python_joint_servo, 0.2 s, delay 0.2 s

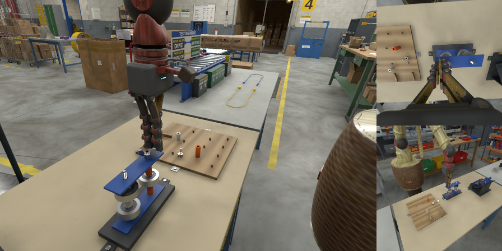R joints -40 20 31 88 0 40 21, 481 382 150, 1 0 -100, -34 94 0, 0. Torso joints 329. Base. Camera 145 611 396, 63 -63 -45, -70 -72 3
arm.servo_j([-0.704, 0.356, 0.543, 1.528, -0.006, 0.699, 0.358])
arm.gripper.move(0.000)
torso.move(0.329)
base.move(0.000, 0.000, 0.000)

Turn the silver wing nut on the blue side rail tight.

arm.servo_j([-0.721, 0.314, 0.562, 1.577, -0.007, 0.673, 0.376])
